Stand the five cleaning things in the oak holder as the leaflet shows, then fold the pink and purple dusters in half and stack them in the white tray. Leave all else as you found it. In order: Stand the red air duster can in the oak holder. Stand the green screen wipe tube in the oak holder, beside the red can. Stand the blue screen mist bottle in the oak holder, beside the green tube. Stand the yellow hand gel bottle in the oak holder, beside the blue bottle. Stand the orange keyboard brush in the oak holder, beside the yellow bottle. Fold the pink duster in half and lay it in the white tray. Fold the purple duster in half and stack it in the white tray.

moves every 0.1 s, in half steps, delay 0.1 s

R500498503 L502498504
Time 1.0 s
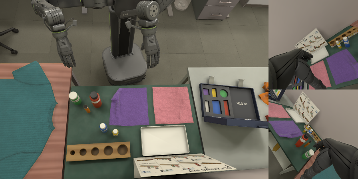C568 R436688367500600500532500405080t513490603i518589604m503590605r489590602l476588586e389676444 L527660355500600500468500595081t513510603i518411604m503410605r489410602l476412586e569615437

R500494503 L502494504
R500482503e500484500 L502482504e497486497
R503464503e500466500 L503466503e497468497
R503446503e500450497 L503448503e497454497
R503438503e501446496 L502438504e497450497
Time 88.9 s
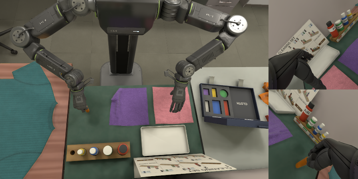C568 R451725313500600500518500402010t512524605i521547606m505547605r492533551l482533546e385669379 L568705317499600490509510599081t513510603i518411604m503410605r489410602l476412586e628642390

R484438437r500500498l500501498e508478470
R479438412t502517495m500493497r500501498
R475442392i498490496
R473450385t502518494i498489496r500501499l500501499
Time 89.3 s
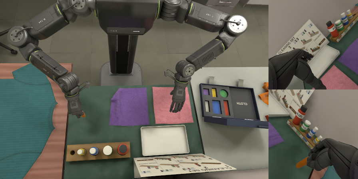C568 R448715299500600501518501402011t512524605i520547606m505547605r492534549l482534544e388666373 L568705317499600490509510599081t513510603i518411604m503410605r489410602l476412586e628642390

R470462383t503519494m500492496r500501499
R472470381
R472478378
R472488378t502519494r499501499
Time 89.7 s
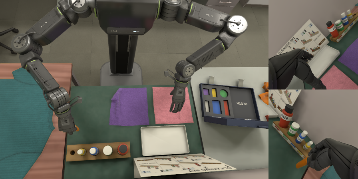C568 R443709277500600501518501402010t512524605i520547606m505547605r492535548l482535543e396666362 L568705317500600490509510599081t513510603i518411604m503410605r489410602l476412586e628642390

R470502383
R474516391e577496435
R478530416
R484540443
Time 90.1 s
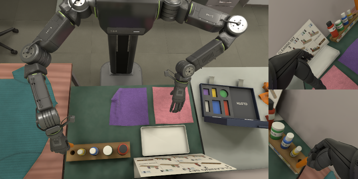C568 R439711258501600501519501402010t512524605i520547606m505548605r491536547l482535543e408666351 L568705317499600490509510599081t513510603i518411604m503410605r489410602l476412586e628642390

R491540471
R497532489
hold
hold
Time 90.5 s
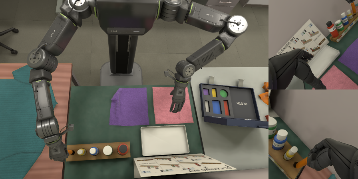C568 R438717253500600500518500402010t512524605i520547606m505548605r491536547l482535543e413668348 L568705317499600490509510599081t513510603i518411604m503410605r489410602l476412586e628642390

Ri497488495r500501500
hold
hold
hold
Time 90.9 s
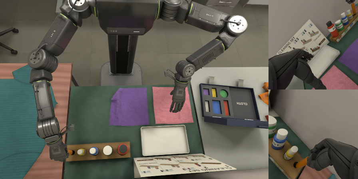C568 R438717253500600500518500402010t512524605i520547606m505547605r491536547l482535543e413668348 L568705317499600490509510599081t513510603i518411604m503410605r489410602l476412586e628642390

R501504501500500494500
R503510500499500492500
R503520500
R501526501
R500536503501500499500
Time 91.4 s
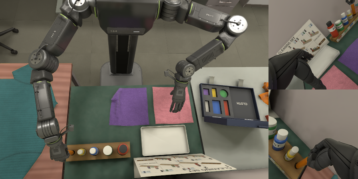C568 R438720253504600500518500402010t512524605i520547606m505547605r491536547l482535543e414669348 L568705317499600490509510599081t513510603i518411604m503410605r489410602l476412586e628642390

R500544503
R500542503
R499534504
R500518503
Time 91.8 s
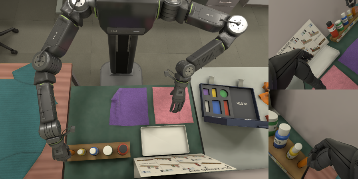C568 R438727253504600501518500402010t512524605i520547606m505547605r491536547l482535543e417672348 L568705317499600490509510599081t513510603i518411604m503410605r489410602l476412586e628642390

hold
R500500503
hold
hold
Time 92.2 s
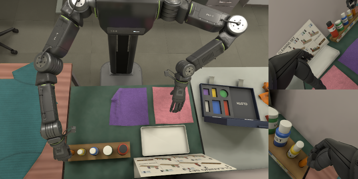C568 R438729253504600501518500402010t512524605i520547606m505547605r491536547l482535543e417673348 L569705317499600490509510599081t513510603i518411604m503410605r489410602l476412586e628642390

hold
Li501500500r500507501l500501501
Lm501500500r500532497l501517506
Li502500500m502500500r501553476l505544499
Lr502545460l506552476
Lr501522459l504534460
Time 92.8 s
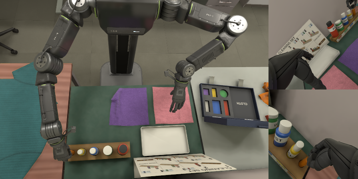C568 R438729253504600501518500402010t512524605i520547606m505547605r491536547l482535543e417673348 L569705317499600490509510599081t513510603i519411604m505410605r491456589l480446590e628642390

Lr501504477l501510469
Ll500499485
Lr500499497
L497500503501500501500
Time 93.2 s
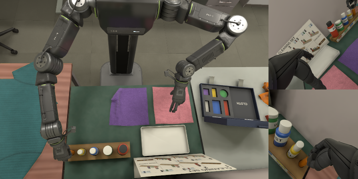C568 R438729253504600501518500402010t512524605i520547606m505547605r491536547l482535543e417673348 L569705317499600490509510599081t513511603i520411604m505410605r492466557l482467552e628642390

L489502506503496508500r500500499l500500499
L475508516510492522500
Rt503519494i498487494m500493497 L456512525518484540500
L437514538528476559500e497502495
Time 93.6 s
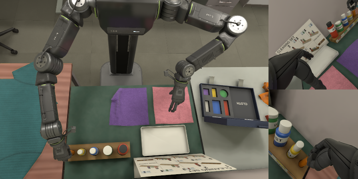C568 R438729253504600501518500402010t512524605i520547606m505547605r491536547l482535543e417673348 L567706318495600493506508600081t513511603i520411604m505410605r492466556l482467551e628642390

L419512549539466577500
L406504555552454592500
Rt503514496i496492497m500495498e504500496 L394490559567442605500e498512493
L391472553581430617500e498512490
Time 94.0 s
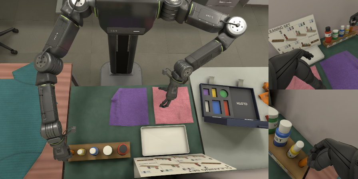C568 R438729253504600501518500402009t512524605i522545605m505548605r491536547l482535543e417672348 L552708326454588508489485598081t513511603i520411604m505410605r492466556l482467551e628644390

L395456543597418626500e495514490
Rt504515495i497490495m499493497 L408442528614408631500e497514492
Rt504517495i497488495 L427436510630398634500e497518495
Rt504519494m500492496 L452438487644392636500e497520495
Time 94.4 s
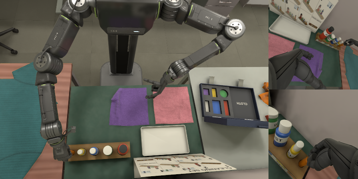C568 R438729253504600501518500402010t512524604i520546605m505548606r491536547l482535543e417672348 L530697333401516500486417554081t513511603i520411604m505410605r492466556l482467550e627646389

Rt504517495i498489495m500494497 L480452469655388635500e495522493
Rt503514496i498490496m500495498 L507476456663386636500e497522495
L531504450667384635500e497520495
L548534457664384635500e497524497
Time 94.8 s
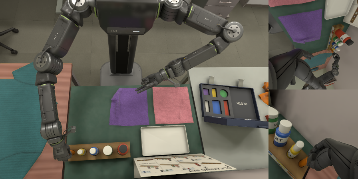C568 R438729253504600501518500402010t512524605i520546605m505548605r491536547l482535543e417673348 L529689325436477427555419478081t513511603i520411604m505410605r492466556l482467550e627650388

Rt503516496m500494498 L562562469658382632500e496522496
Rt503514496m500495498 L569586489649380624500e496526499
L571600510637378616500e497520497
Rt503516495m500494497 L570606530624376605500e497520497
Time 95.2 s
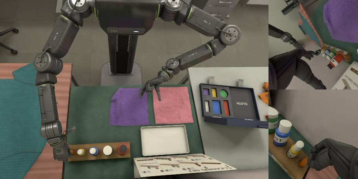C568 R438729253504600501518500402010t512524605i520546605m505548606r491536547l482535543e417672348 L540700319494530405600497493081t513511603i520411604m505410605r492466556l482467550e627653388

Rt503518495i497489495m500493497 L565604547610378590500e497516497
Rt503516496i497489496m500494498 L559596560597382575500e497516497
Rt503517495i497488495m499493497 L551584569583390560500e497512497
Rt503514496i498490496m499495498 L544572571568400547500e497512497
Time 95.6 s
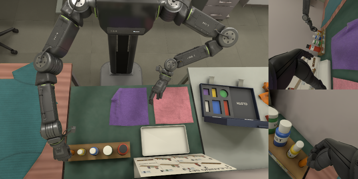C568 R438729253504600501518500402011t512524605i519546606m506548606r491536547l482535543e417672348 L554722329512591461556525579081t513511603i520411604m505410605r492466556l482467550e626656388

Rt503516495m499494497 L537558567556414534500e497510497
Rt503514496m500495498 L528544559542430522500e497512497
Rt503515496 L520530547531448514500e497508497
Rt503517495i498489495m500494497 L512518532520466507500
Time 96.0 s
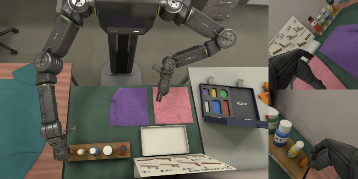C568 R438729253504600501518500402010t513524605i520546606m505548606r491536547l482535543e417672348 L559732341502600498506502600081t513511603i520411604m505410605r492466556l482467550e626658388

L507508517
Rt503514496i498490496m500495498 L503504505504494501500
L500500503
Rt503515496
